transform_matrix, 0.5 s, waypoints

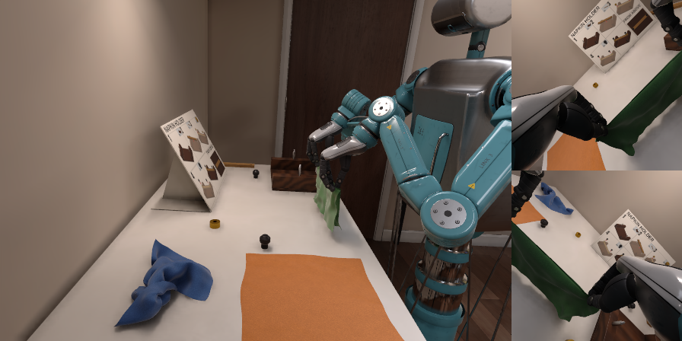R 403 -127 151, 0 0 -100, 100 7 0, 0, tips 13 38 124, 17 50 125, 4 49 125. L 403 89 152, 0 -1 -100, -100 7 0, 0, tips 14 -35 126, 21 -48 125, 4 -47 126. Base. Camera 605 895 436, 0 -95 -30, -100 -2 4
right matrix: -0.072 0.997 -0.001 0.403 0.997 0.072 -0.001 -0.127 -0.001 -0.001 -1.000 0.151; gripper: 0.000; thumb: 0.013 0.038 0.124; index: 0.017 0.050 0.125; middle: 0.004 0.049 0.125
left matrix: -0.070 -0.998 0.001 0.403 -0.998 0.070 -0.007 0.089 0.006 -0.002 -1.000 0.152; gripper: 0.000; thumb: 0.014 -0.035 0.126; index: 0.021 -0.048 0.125; middle: 0.004 -0.047 0.126
base: 0.000 0.000 0.000

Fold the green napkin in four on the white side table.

right matrix: -0.065 0.994 -0.087 0.450 0.998 0.065 0.000 -0.124 0.006 -0.087 -0.996 0.120; thumb: 0.017 0.054 0.118; index: 0.020 0.037 0.120; middle: 0.005 0.044 0.122
left matrix: -0.075 -0.994 -0.084 0.450 -0.997 0.075 0.000 0.092 0.006 0.083 -0.996 0.120; thumb: 0.017 -0.060 0.117; index: 0.020 -0.038 0.120; middle: 0.005 -0.041 0.122
base: 0.000 0.001 0.000
